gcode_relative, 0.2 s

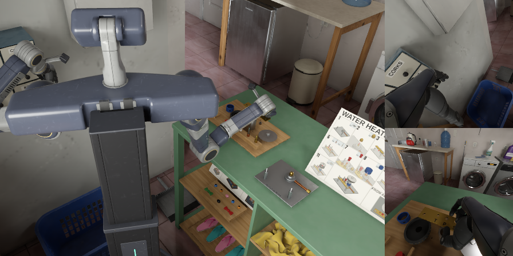R 437 -604 98, 48 24 -84, 45 -89 1, 18, tips 17 24 107, 17 68 108, 7 45 64, -11 43 56, -22 41 51. L 402 259 339, 0 0 -100, -100 0 0, 96, tips 15 12 123, 21 -106 124, 4 -106 125, -13 -107 122, -28 -102 104. Base. Camera -824 -51 1102, 76 -15 -64, -17 -98 2

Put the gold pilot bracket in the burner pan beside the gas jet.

T1 G91 G1 X-46.2 Y2.6 Z4.9 A-0.3 B0.0 C0.8 S2.5
